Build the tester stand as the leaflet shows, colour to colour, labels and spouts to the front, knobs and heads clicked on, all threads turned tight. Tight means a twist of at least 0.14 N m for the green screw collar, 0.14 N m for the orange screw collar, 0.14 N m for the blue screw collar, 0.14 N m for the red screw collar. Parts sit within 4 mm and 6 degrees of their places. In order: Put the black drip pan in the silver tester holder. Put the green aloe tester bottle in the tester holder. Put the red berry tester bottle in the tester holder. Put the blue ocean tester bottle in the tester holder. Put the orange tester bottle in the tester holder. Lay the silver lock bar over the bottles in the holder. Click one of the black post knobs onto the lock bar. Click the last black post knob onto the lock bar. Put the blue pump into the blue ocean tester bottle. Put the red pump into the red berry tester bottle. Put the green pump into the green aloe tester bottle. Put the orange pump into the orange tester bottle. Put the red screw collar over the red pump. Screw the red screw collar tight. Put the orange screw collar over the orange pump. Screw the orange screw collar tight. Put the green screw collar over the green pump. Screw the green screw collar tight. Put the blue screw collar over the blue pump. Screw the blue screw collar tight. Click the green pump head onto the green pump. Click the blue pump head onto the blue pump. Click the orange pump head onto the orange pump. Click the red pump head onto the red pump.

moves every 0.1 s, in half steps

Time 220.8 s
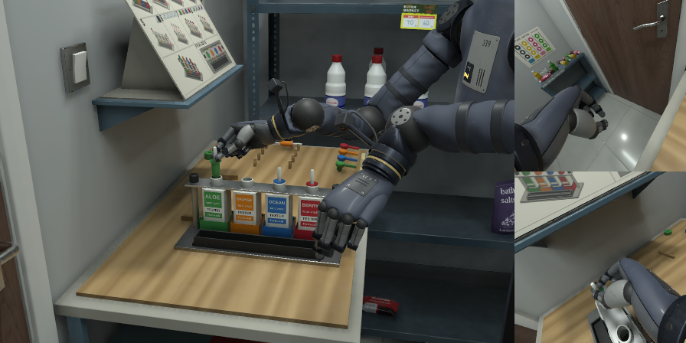C521 R480598546428553455448501585000t516539624i516557625m506545563r490543556l478542551e577597605 L527598435475597504566514574000t515463624i517443626m506456574r490460566l479461560e619538403

R500530500
R500532500
R502530501
R502522501
R500514500
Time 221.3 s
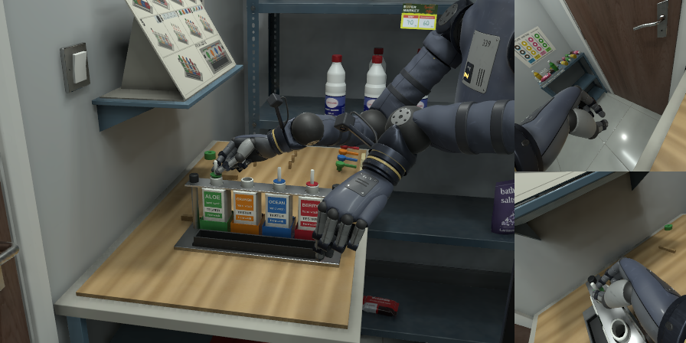C521 R480606546428553455448501585000t516539624i516557625m506545563r490543556l478542551e579599605 L527598435475597504566514574000t515463624i517443626m506456574r490460566l479461560e619538403

R500508500
hold
hold
Rt500508497i501493497
Rt499506498i501494498
Rt499505499i501495499m500500502r500499502l501500501
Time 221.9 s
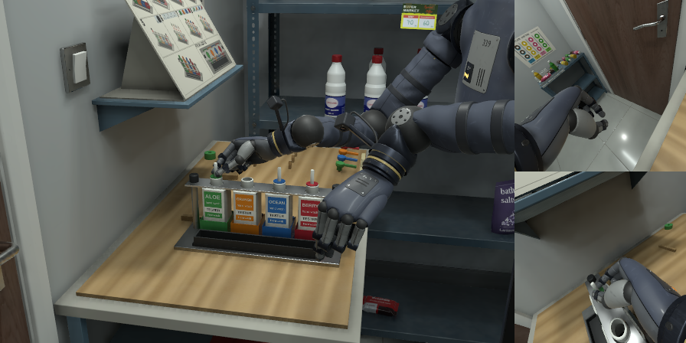C521 R480607546428553455448501585000t516539624i516557625m506545563r490543556l478542551e580599605 L527598435475597504566514574000t515463624i517443626m506456574r490460566l479461560e619538403

Rm500499503l501499502
Ri501494498r500499503
Rt499507497i501493497r500500501
Rt499506498i500494498
R500500500t500502500i500498500r500500499
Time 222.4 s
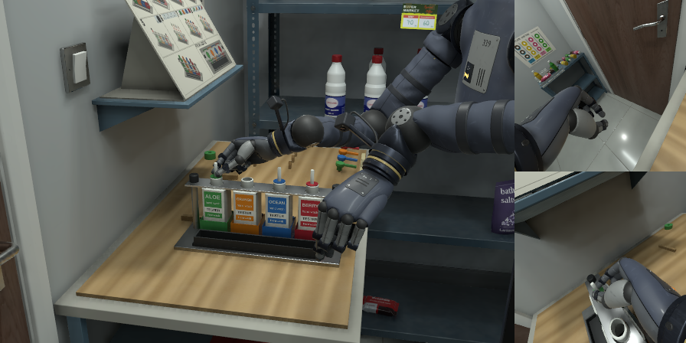C521 R480607546428553455448501585000t516539625i516557625m506544566r490542558l479541553e580599605 L527598435475597504566514574000t515463624i517443626m506456574r490460566l479461560e619538403

R502500501t500499500i500501500m500500499
R502500501t500498500i500502500
R504498505t500496500i500504500
R518488519500502500500t500496500i500505500e506502523
R537482539501504498500t499488500i499511500m500501503r500500502l500500502
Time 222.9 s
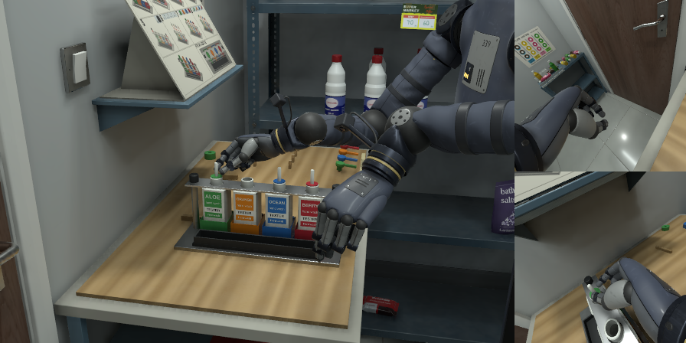C521 R483605549428553456449501586004t516534625i516562626m507544565r490542558l479541553e580600607 L527598434475597504566514574000t515463624i517443626m506456574r490460566l479461560e619538403

R543492562503506495500i499509500m500500504r500500504l500500503
R541504583504510491500i499506500r500499503l500499503
R539510593504514491500m500500502r500500502e532504560
R537512592506514492500m500500502r500500502l500500502e533500563
R537514592507514490500m500500502r500500502l500500502e535498559
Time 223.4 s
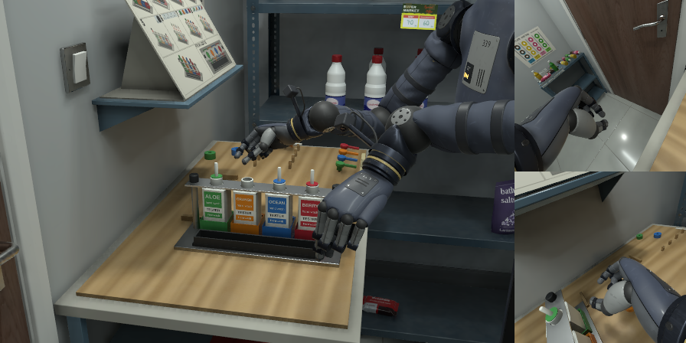C521 R494607573428560466458501591017t515525625i515570626m507544569r490542562l478540557e589602623 L527598435475597504566514574000t515463624i517443626m506456574r490460566l479461560e619538403

R537516592505514489500m500500502e537496556
R534516593505514489500m500500502r500500502l500500502e538492554
R534514593505514489500m500500502e538490554
R537516592503514488500m500500502r500500502e537488553
R535518591503516488500m500500502r500499501l501499501e538486552
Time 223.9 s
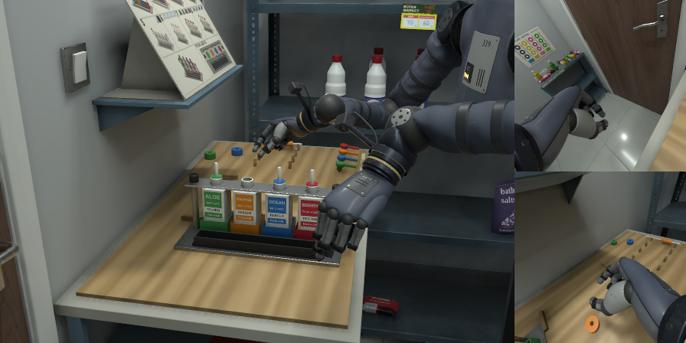C521 R504612599431569478470501596018t515524625i515570626m507544572r490542565l478540559e600599638 L527598435475597504566514574000t515463624i517443626m506456574r490460566l479461560e619538403

R533516592503516488500e535482548
R533516592503516488500m500500502r500499501e537480546
R534518593504516486500e535478545
R533520594504518486500e532476543
R532520593503518485500e531474540
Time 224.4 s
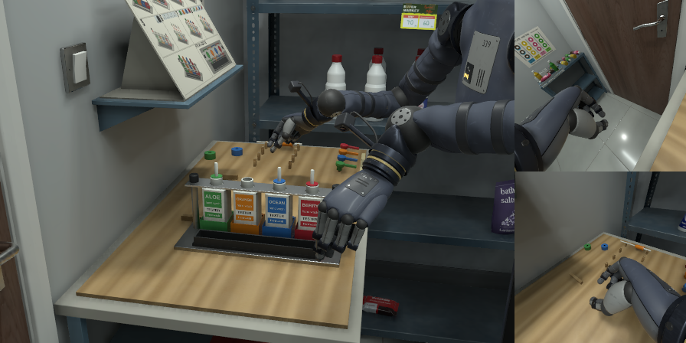C521 R514618625438578491486501599018t515524625i515570626m507544574r490540566l479539560e610593651 L527598435475597504566514574000t515463624i517443626m506456574r490460566l479461560e619538403

R532518593503518485500e532470538
R532516593502516487500e532468538
R532518593501514488500e532466538
R532516593501514488500e533464537
R530514595501514488500e530460534
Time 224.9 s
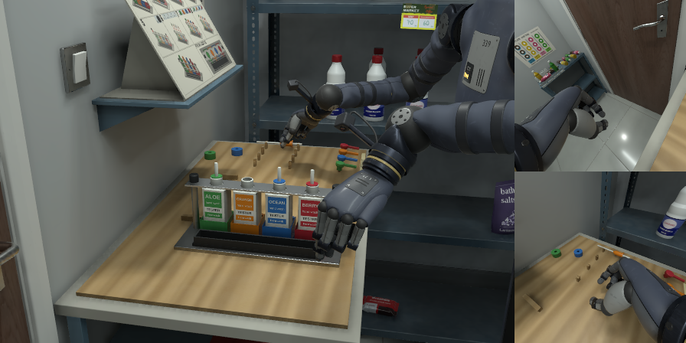C521 R523622651447585499500501600018t515524625i515570626m507544574r490540566l479539560e619584662 L527598435475597504566514574000t515463624i517443626m506456574r490460566l479461560e619538403

R532514596502514489500e530458534
R533514594501512491500
R532514593499510490500
R530512595499510490500
R531512598499512490500e519458522
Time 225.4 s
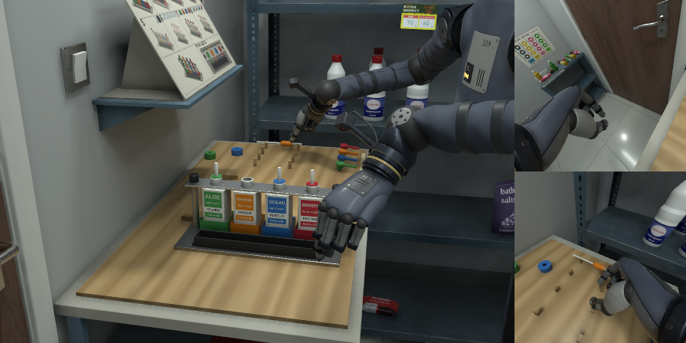C521 R532627678455589504511501599018t515524625i515570626m507544574r490540566l479539560e627573670 L527598435475597504566514574000t515463624i517443626m506456574r490460566l479461560e619538403

R530514595499512490500e514460519
R528514588501512491500e510470514
R524516579501512491500
R514518558498510492500
R504518534499506494500
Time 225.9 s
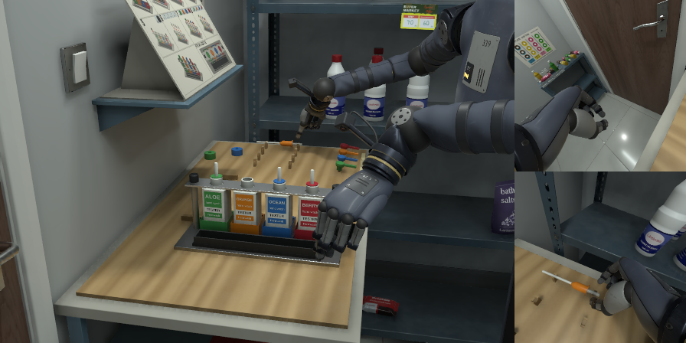C521 R538631699463593507521500598018t515524625i515570626m507544574r490540566l479539560e629566673 L527598435475597504566514574000t515463624i517443626m506456574r490460566l479461560e619538403

R499512512
hold
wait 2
R500500500
hold
hold
